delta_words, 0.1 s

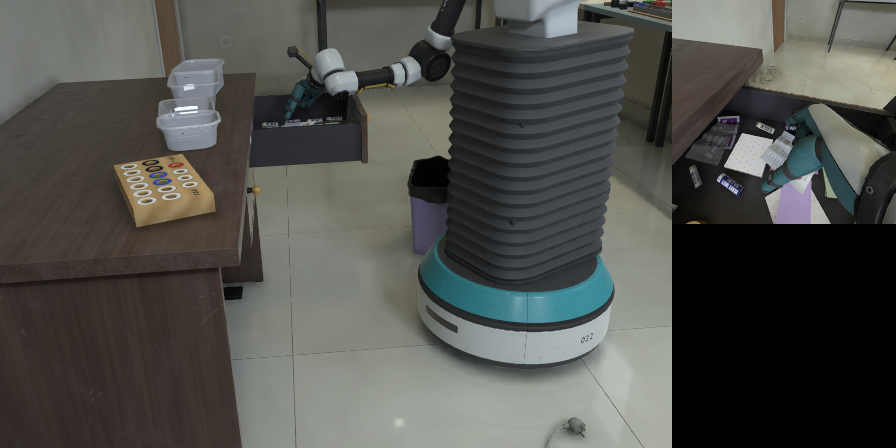R -158 494 1860, -57 82 -2, -5 -1 100, 69, tips 15 -11 124, 16 103 125, 6 44 74, -10 40 66, -22 39 59. Base. Camera 1141, -1 42 91, 100 3 0

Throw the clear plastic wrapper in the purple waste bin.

R left 38 down 10 near 3 tipaway 0 close 1t500500500i500501500m500500500r500500500l500500500 B500500500
